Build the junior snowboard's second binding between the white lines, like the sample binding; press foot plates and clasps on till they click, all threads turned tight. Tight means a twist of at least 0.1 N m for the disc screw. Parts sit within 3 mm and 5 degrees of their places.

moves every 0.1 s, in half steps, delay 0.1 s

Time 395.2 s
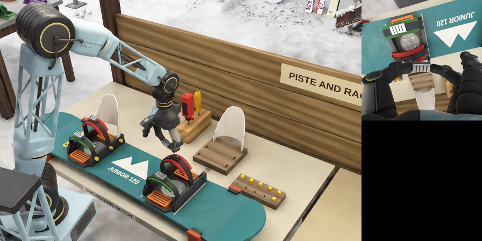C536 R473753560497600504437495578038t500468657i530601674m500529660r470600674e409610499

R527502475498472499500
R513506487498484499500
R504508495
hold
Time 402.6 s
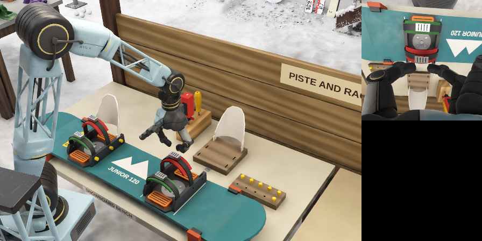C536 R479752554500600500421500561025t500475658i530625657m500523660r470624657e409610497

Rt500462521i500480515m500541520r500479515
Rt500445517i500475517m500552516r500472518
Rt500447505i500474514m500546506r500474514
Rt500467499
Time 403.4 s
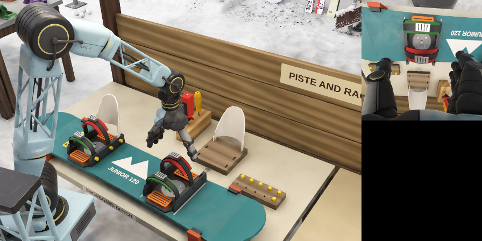C536 R479752554500600500421500561152t500409677i530591678m500588679r470591678e409610497

R510500510500506500500t500506499i500492500m500491500r500492500
R520502526498514499500t500509499i500490500m500488500r500490500
R532502540498522499500t500510499i500490500m500490500r500490500
R546502558498530499500t500510500i500490500m500490500r500489500
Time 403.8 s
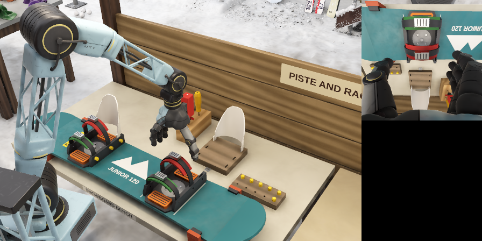C536 R481752557500600499425501566140t500416676i530581678m500579678r470581678e411611499

R557502570500538500500t500508500i500489500m500489500r500489500
R566502579498544499500t500507500i500489500m500489500r500489500
R568502583500546497500t500506500i500489500m500489500r500489500e563536549
R568504583500546497500t500507500i500489500m500489500r500489500
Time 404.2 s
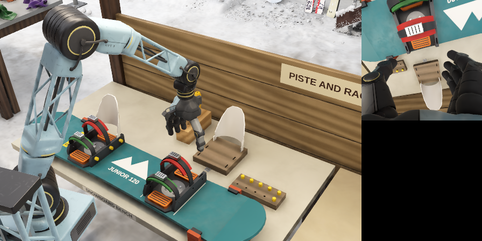C536 R493752572500600498446501584118t500425676i530568678m500567678r470568678e422616507

R568502583500546497500t500508500i500488500m500489500r500488500
R568502583498546499500t500509500i500488500m500489500r500488500
R568502585498546499500t500509500i500488500m500488500r500488500
R568502583500546497500t500510500i500488500m500488500r500488500
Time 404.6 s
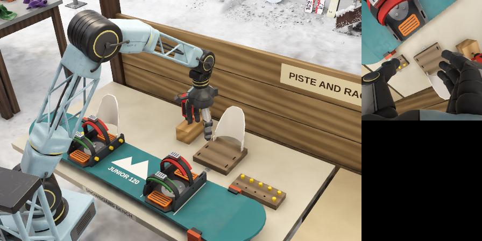C536 R505752587500600497472502596100t500432676i530556678m500555678r470556678e434625519

R568502583500546497500t500510499i500488500m500488500r500488500
R568502583500544497500t500510499i500488500m500488500r500488500
R569504584498544499500t500510500i500488500m500488500r500488500
R569504581498546499500t500510500i500488500m500488500r500488500
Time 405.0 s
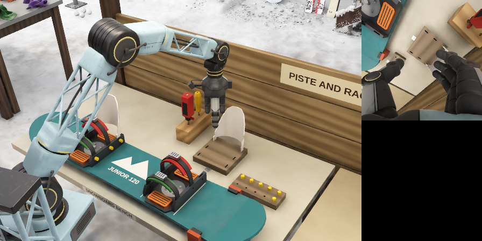C536 R519752604499600496505504600076t500443676i530543678m500542678r470542678e444637533

R569504581500546497500t500511500i500489500m500494500r500489500
R566502579500544497500t500512500i500495500m500494500r500495500
R561504575498540499500t500512500i500496500m500496500r500496500
R556508568500538500500t500512500
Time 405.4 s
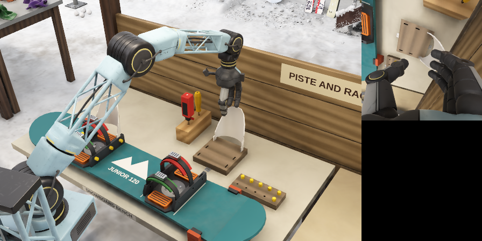C536 R534753623498600495540505592052t500456676i530530678m500531678r470530678e453654548

R549510558501532498500t500512500
R540510546501526498500t500505499i500496499m500496499r500496499
R527510531501518498500t500501500i500499500m500499500r500500501
R517512518500510500500t500502500m500501500r500501500
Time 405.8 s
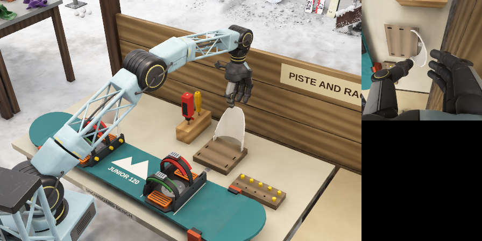C536 R543755634496600496559506581037t500466676i530527678m500527678r470527678e460675559

R506508505t500504499i500499500m500499500r500499500
R502504501t500514496i500493498m500494498r500493498
R500502500501500498500t500501500i500501500m500501500r500501500
Rt500500501
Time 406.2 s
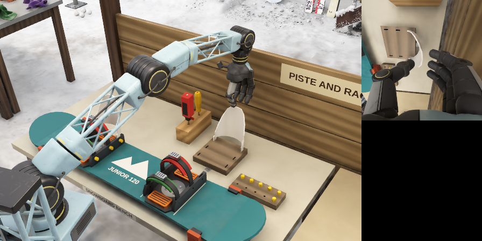C536 R545756635496600496561506579029t500473674i530524677m500524677r470524677e462681561

Ri500504501m500504501r500504501
hold
R500502500
R500508500
R500518500
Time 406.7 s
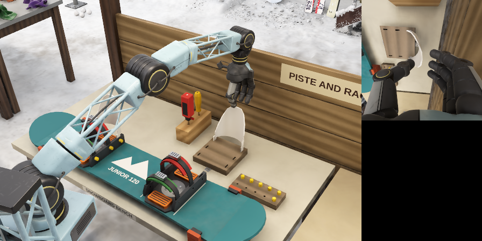C536 R545756635497600496561505579034t500470676i530528678m500528678r470528678e462680561

R500528500500502500500
R498536499
R498542499
R498540499
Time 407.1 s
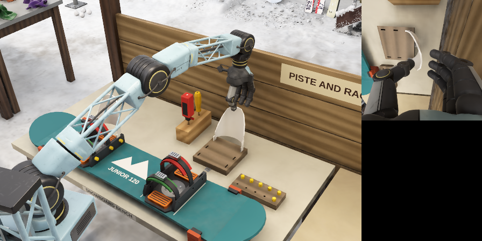C536 R545761635497600496562505579035t500470676i530528678m500528678r470528678e462681561

R500538497
R500532497
R498522499
R498514499
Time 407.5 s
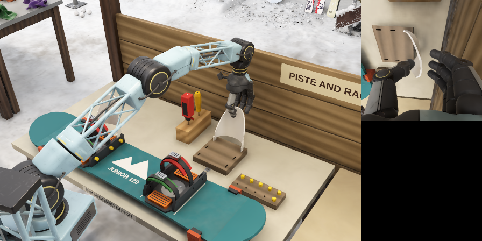C536 R545770635497600496562505579035t500470676i530528678m500528678r470528678e462683561

hold
R500500500
Rm500499500r500499500
Rt500504500i500496500m500496500r500496500
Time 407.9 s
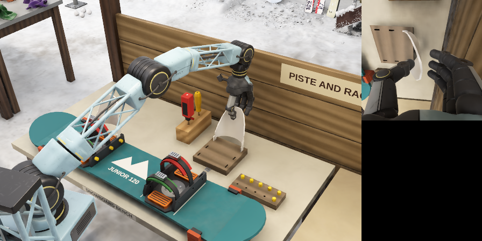C536 R544771635497600496562505579034t500470676i530528678m500528678r470528678e462683561

Rt500505500m500495500r500495500
Ri500495500m500495500r500495500
Rt500505500i500496500m500495500r500495500
Rt500505500i500496500m500495500r500495500
Ri500496500m500495500r500495500
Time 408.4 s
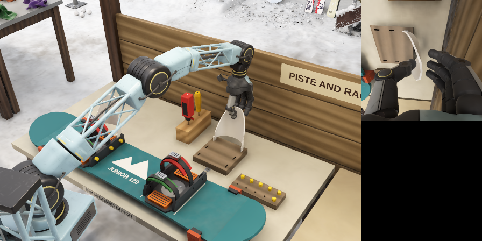C536 R544771635497600496562505579026t500474676i530523678m500523678r470523678e462683561

Rt500505500i500496500m500495500r500495500
Rt500505500i500496500m500495500r500495500
Ri500496500m500495500r500495500
Rt500505500i500495500m500495500r500495500
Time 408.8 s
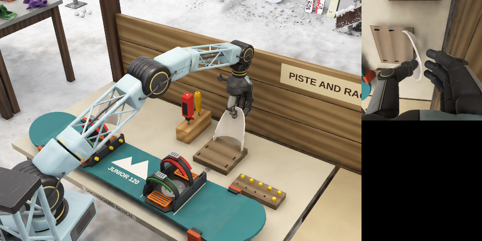C536 R544771635497600496562505579013t500480676i530518678m500517678r470517678e462683561

Rt500505500m500495500r500495500
Ri500495500m500495500r500495500
Rt500499500i500495500m500495500r500495500
Ri500495500m500496500r500496500
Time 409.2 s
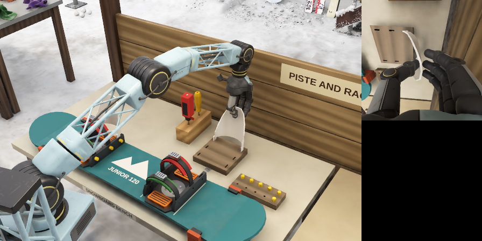C536 R544771635497600496562505579004t500484676i530514678m500511678r470511678e462683561

Ri500495500m500497500r500497500
Rt500504498i500500499m500499499r500499499
Rt500518492i500493496m500491496r500492496
Rt500531484i500487493m500484492r500486492
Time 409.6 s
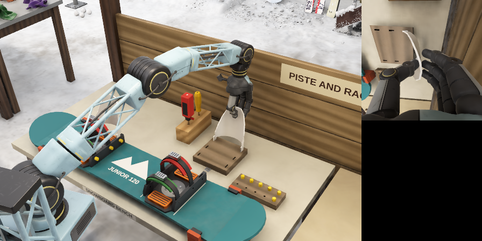C536 R544771635497600496562505579002t500483676i530508678m500508678r470507678e462683561

Rt500535480i500484492m500480490r500483491
Ri500488494m500479489
Rm500478489
hold
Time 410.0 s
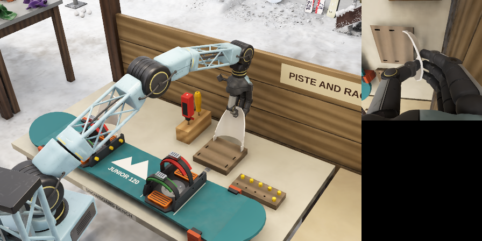C536 R544771635497600496562505579000t500488674i530504675m500508678r470503676e462682561

hold
R502496501
R502492501
R500482500
R495472496
R487460485
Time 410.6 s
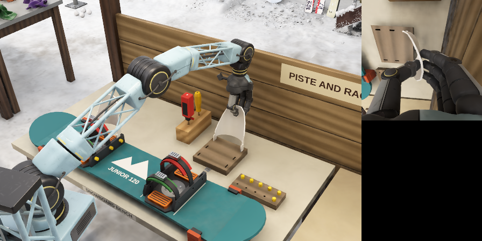C536 R545769635497600496562505579000t500488674i530504675m500508678r470503676e462682561

R475452470
R461450452
R451452442500500500500
R443458433
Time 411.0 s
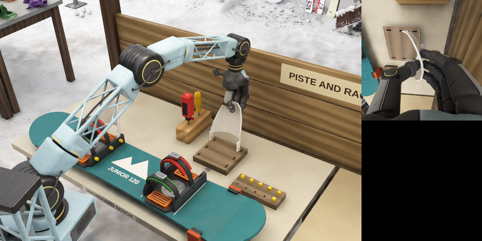C536 R539760628497600496562505579000t500488674i530504675m500509678r470503676e458669557

R436460425500500500500
R431462416
R426460412500500500500e442400427
R424460408
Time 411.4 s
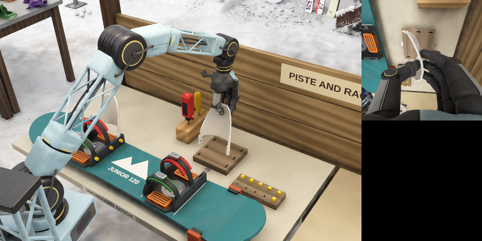C536 R526753612498600497562504579000t500488674i530504675m500509678r470503676e447647545

R419458405502500501500
R418460404t500531482i500487494
R420466408
R429476415
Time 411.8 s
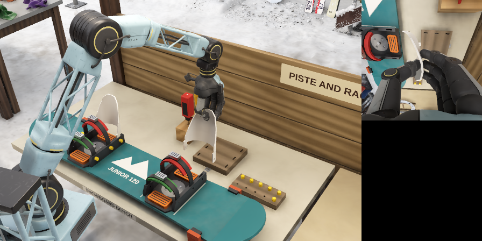C536 R510745593499600499562502579000t500488674i530504675m500509678r470503676e433628529

R444488432499500502500
R458498450
R474506472
R488510486
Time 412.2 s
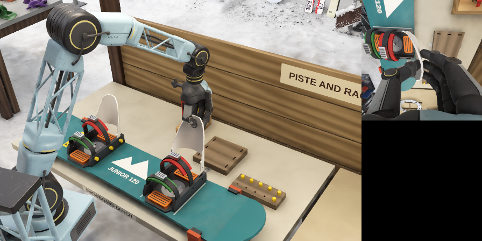C536 R499743580499600499562502579000t500488674i530504675m500508678r470503676e422618518

R496508495
R500504500
hold
hold
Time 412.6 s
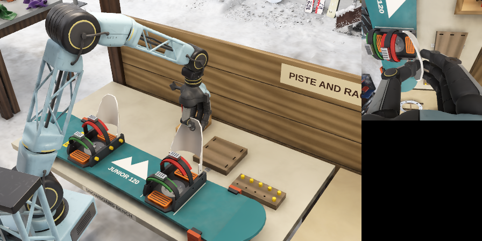C536 R498745579498600498562502579000t500488674i530504675m500508678r470503676e421618518

hold
R500500500
R500504500501500498500
R502510501
R502514501501500498500
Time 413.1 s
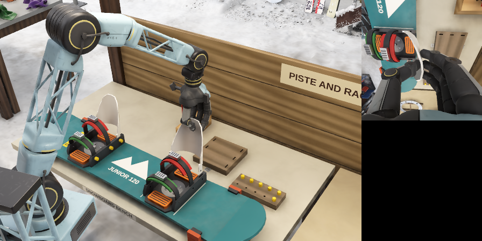C536 R498746579499600499562502579000t500488674i530504675m500508678r470503676e421618518

R502518501501500498500
R500516500
R498512499503500500500
R498510499
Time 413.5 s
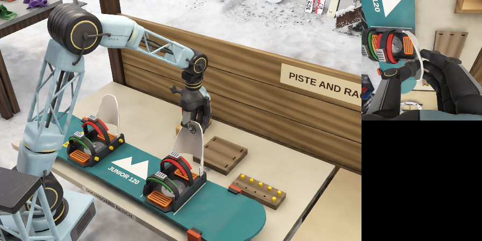C536 R498749579500600500562501579000t500488674i530504675m500508678r470503676e422619519

R500508500
hold
hold
Rt500530483i500486493m500477488
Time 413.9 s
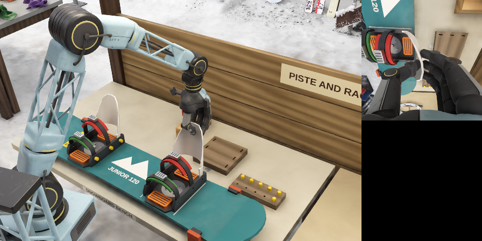C536 R498750579499600500562500579000t500488674i530504675m500508678r470503676e423619519

hold
R500500500
R500506500
R500512500
R500520500
R498524499
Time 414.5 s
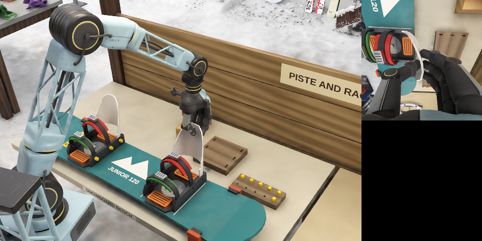C536 R498752579499600500562500579000t500488674i530504675m500508678r470503676e423619519

R498520499
R500512500
hold
hold
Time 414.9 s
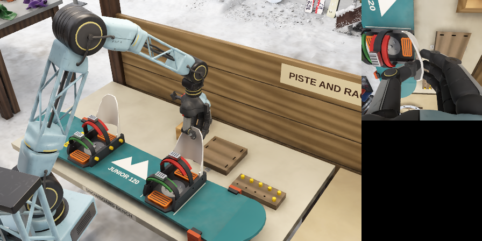C536 R498755579500600500562500579000t500488674i530504675m500508678r470503676e425620520

hold
Rt500516493i500493497m500488495r500493497
Rt500499500i500499500m500499500r500499500
Ri500501500m500501500r500501500
hold
Rt500500499i500501499m500501499r500501499
Ri500501500r500501500
Rt500495500i500505500m500505500r500506500
Rt500489501i500514502m500512500r500515501
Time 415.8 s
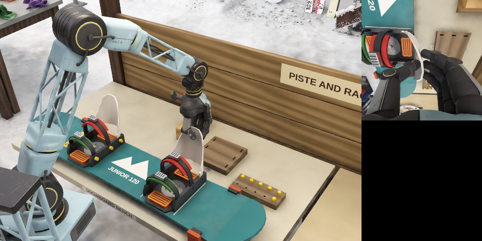C536 R498756579500600500562500579002t500485674i530506675m500511678r470506676e425620520

Rt500485501i500518502m500515500r500519502
Rt500485501i500518502m500514500r500518502
Rt500491500i500511501m500508500r500511501
Rt500496500
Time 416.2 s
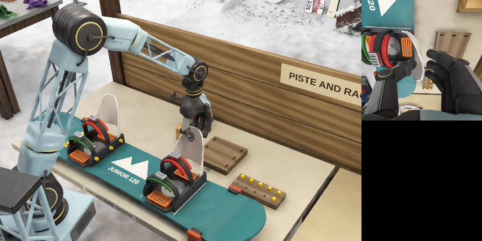C536 R498756579500600500562500579028t500473675i530522677m500524678r470523678e425620520

Rt500500501
Rt500501500
R500496500i500501500
R500490500
R500476500
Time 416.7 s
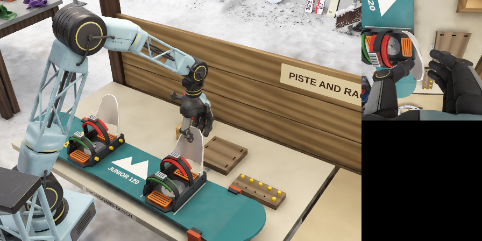C536 R498756579500600500562500579035t500469676i530527678m500528678r470528678e425620520

R500460500
R500448500
R500442500
R500446500
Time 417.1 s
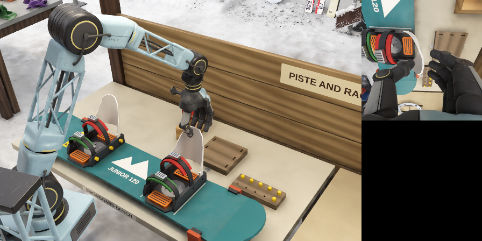C536 R498748579500600501562500579035t500470676i530528678m500528678r470528678e422618518

R500454500
R500468500
R502484501
R500494500
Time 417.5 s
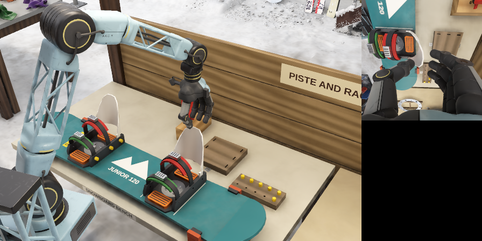C536 R498739579500600501562500579035t500470676i530528678m500528678r470528678e418616516

hold
hold
hold
hold
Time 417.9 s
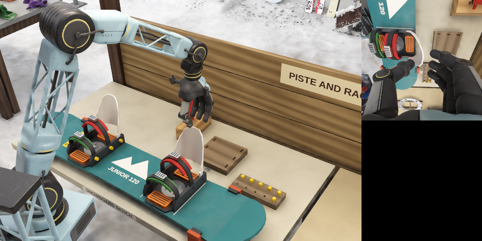C536 R498738579500600500562500579035t500470676i530528678m500528678r470528678e418616515

Rt500497501i500505502m500503501r500505502
Rt500482506i500523505m500518505r500523505
Rt500459506i500554501m500540505r500555501
Rt500445500i500581484m500554500r500581484
Ri500573476m500546495r500573476
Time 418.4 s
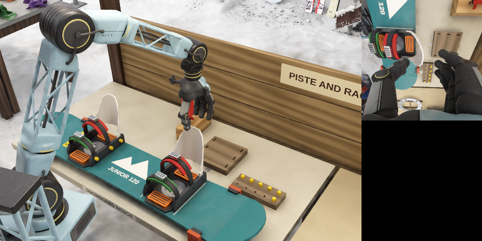C536 R498738579499600500562500579082t500448682i530562683m500553684r470562683e418616515

hold
Rt500483495r500519487
Ri500507494r500507494
Rt500494498
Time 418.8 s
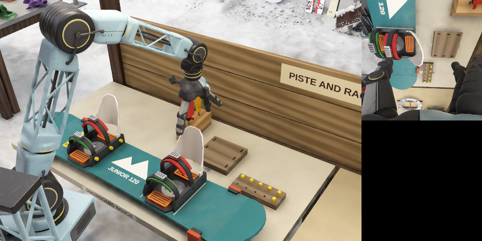C536 R498738579500600500562500579152t500411677i530622660m500589678r470622659e418616515

R503500500498500499500t500502499m500497500
R508502499497500498500t500507500m500493500
R518506496495502494500t500510500m500490500
R529512495491504488500t500511500m500489500
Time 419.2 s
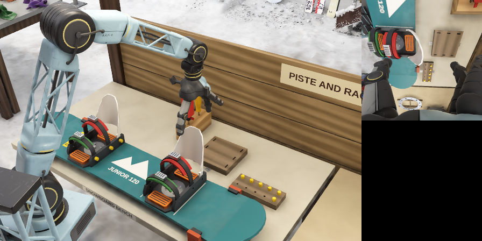C536 R499738579501600499562500579149t500413676i530625657m500585678r470624657e418616516

R539516492488504486500t500510500m500489500
R550518491485504483500t500508500m500489500
R559520490482506481500t500507500m500489500
R559524490482506478500t500506500m500489500
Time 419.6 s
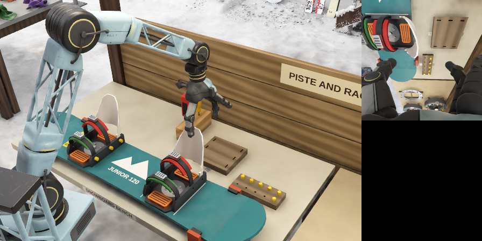C536 R508742577510599490564501577124t500424676i530625657m500571678r470625657e420619520

R556528490482506478500t500506500m500489500
R553532490482506481500t500507499m500489500
R551538489483506482500t500508499m500489500
R547546491485504483500t500508499m500489500
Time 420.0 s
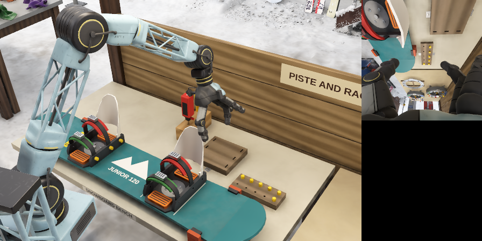C536 R519746575521595479568501574107t500430677i530625657m500560678r470625657e424623529

R542550492487504485500t500509500m500488497
R536554493487504485500t500509500m500488492
R533558493487504487500t500510500m500488487
R529560495489502489500t500510500m500490485e524540544
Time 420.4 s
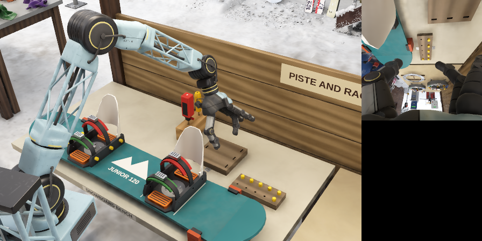C536 R529758573530590468571501571079t500440676i530625657m500543673r470625657e428630539

R529562495490502490500t500509500m500490489
R526564495492502491500t500509496m500490494
R524564496492502491500t500510491m500490498
R522562494492502491500t500511487m500490500
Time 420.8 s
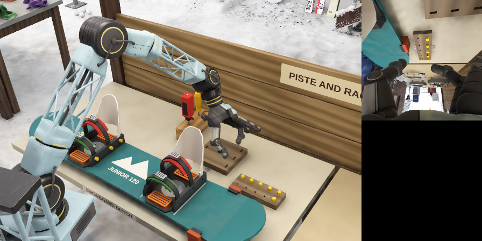C536 R535770572535585461572502569056t500451674i530625657m500530660r470625657e433639548

R522562494492502491500t500511485m500495500
R522564497493502492500t500511489m500495500
R522564497493500492500t500509494m500495500
R522562494493500492500t500507498
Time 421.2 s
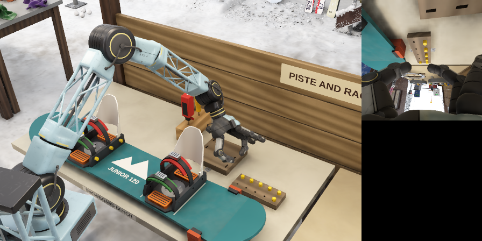C536 R539783571539581456574501568034t500465658i530625657m500523660r470625657e437649558

R516558495492502494500t500506500
R514552498494502495500t500505501
R512540497t500506501
R508528496500500497500t500505500
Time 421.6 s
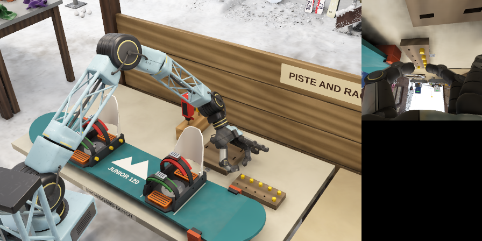C536 R543795570541577452575502566024t500472658i530625657m500519660r470625657e440660566

R503516500500500497500t500505500
R499510502t500501499m500498499
R500504500t500503498i500498502m500494497r500498502
Rt500502500i500500499m500501500r500500499
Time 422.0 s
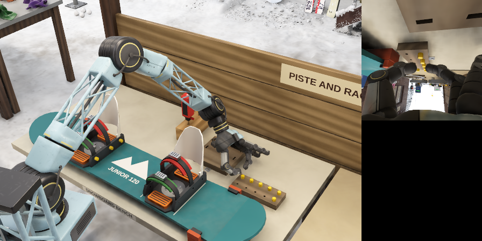C536 R544798570542577451575501566019t500476658i530625657m500518660r470625657e441664568

Rm500502501
R499500502
Rt500501500i500505496r500505496
R500504500i500505496r500505496
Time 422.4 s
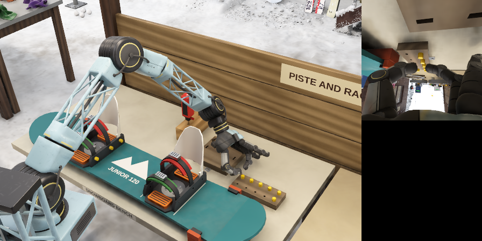C536 R544798570542577451575501566017t500478658i530620661m500519660r470620661e441664568

R498512499
R497522498502498501500
R497528498
R498524499
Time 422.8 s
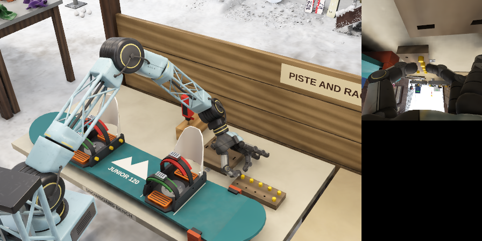C536 R544801570542577452574501567017t500478658i530625657m500519660r470625657e441665569

R500518500
hold
R500504500
R500500500
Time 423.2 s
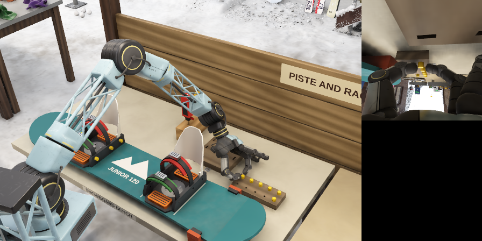C536 R544804569542577452574501567017t500478658i530625657m500519660r470625657e442667570

Rt500504500m500496500
Rt500505500m500495500
Rm500495500
Rt500504500m500495500
Rt500504500m500495500
